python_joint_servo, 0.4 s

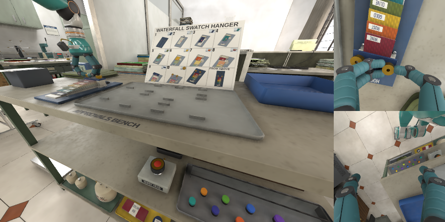R joints 116 94 -39 137 134 -107 -8, 286 -240 256, 0 -1 -100, 0 100 -1, 126, tips 0 -75 146, 12 74 147, -12 74 147. L joints 104 127 -103 90 -68 69 101, 310 664 46, 0 -1 -100, -53 85 -1, 15, tips 0 16 128, 12 -16 129, -12 -16 129. Torso joints 366. Base. Camera 161 61 137, 66 60 -45, 67 -74 0
right.servo_j([2.028, 1.637, -0.676, 2.394, 2.342, -1.872, -0.140])
right.gripper.move(0.126)
right.move_thumb(0.000, -0.075, 0.146)
right.move_index(0.012, 0.074, 0.147)
right.move_middle(-0.012, 0.074, 0.147)
left.servo_j([1.811, 2.214, -1.805, 1.563, -1.193, 1.197, 1.769])
left.gripper.move(0.015)
left.move_thumb(0.000, 0.016, 0.128)
left.move_index(0.012, -0.016, 0.129)
left.move_middle(-0.012, -0.016, 0.129)
torso.move(0.366)
base.move(0.000, 0.000, 0.000)

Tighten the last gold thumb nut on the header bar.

right.servo_j([2.025, 1.637, -0.677, 2.396, 2.340, -1.869, -0.141])
left.servo_j([1.908, 2.214, -1.869, 1.553, -1.228, 1.228, 0.808])
left.gripper.move(0.001)
left.move_thumb(0.000, 0.008, 0.124)
left.move_index(0.012, -0.008, 0.126)
left.move_middle(-0.012, -0.009, 0.127)
torso.move(0.367)
